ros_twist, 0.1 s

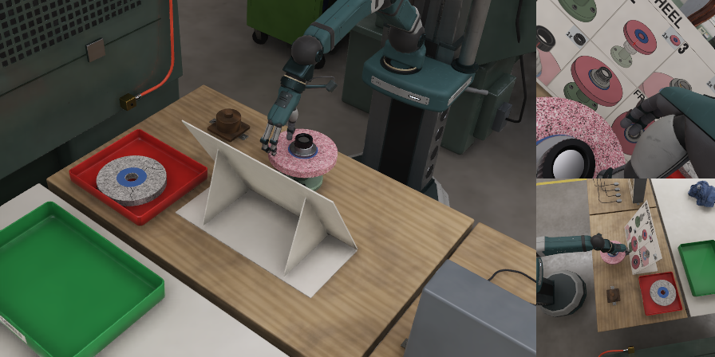R 773 13 136, 0 0 -100, 100 0 0, 60, tips 16 11 125, 21 85 125, 4 86 126. Base. Camera 1902 752 1180, -62 -43 -65, -59 81 4

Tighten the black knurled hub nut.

twist: {linear: {x: -0.066, y: 0.075, z: 0.002}, angular: {x: 0.00, y: 0.01, z: 0.11}}
gripper: {position: 0.062}
thumb: {thumb_x: 0.000, thumb_y: 0.000, thumb_z: 0.000}
index: {index_x: 0.000, index_y: 0.000, index_z: 0.000}
middle: {middle_x: 0.000, middle_y: 0.000, middle_z: 0.000}
cmd_vel: {linear: {x: 0.001, y: 0.000}, angular: {z: -0.01}}
